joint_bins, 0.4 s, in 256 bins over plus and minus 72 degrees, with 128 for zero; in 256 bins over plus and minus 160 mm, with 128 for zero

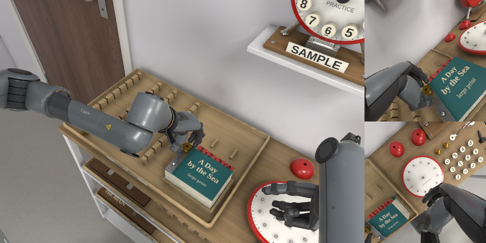R joints 38 74 -36 94 102 -90 95, 534 -314 168, -28 81 -52, 16 -50 -85, 45, tips 17 16 123, 26 78 125, 6 78 124, -13 40 66. L joints 47 26 -65 103 19 -83 73, 550 -53 103, -1 -1 -100, -99 11 1, 33, tips 17 -22 123, 26 -71 124, 6 -71 124, -13 -40 66. Torso joints 639. Base. Camera 193 -340 727, 50 43 -75, 67 -74 2

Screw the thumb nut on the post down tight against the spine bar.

128 128 128 128 128 128 128 120 128 128 128 128 128 128 128 128 128 128 128 128 128 112 130 115 119 101 160 57 128 125 128 128 132 128 128 133 128 128 128 128 128 128 128 128
